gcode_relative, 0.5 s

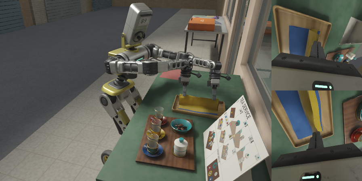R 475 6 93, 14 -22 -97, 31 -92 26, 2. L 651 67 94, 24 -37 -90, 29 -85 43, 2. Base. Camera 959 -1188 755, -53 72 -45, 80 60 0

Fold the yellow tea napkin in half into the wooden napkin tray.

T1 G91 G1 X-6.1 Y19.7 Z-19.5 A-0.4 B0.5 C0.1 S0.9
T2 G91 G1 X-6.1 Y19.7 Z-19.7 A2.5 B1.5 C-0.1 S1.7
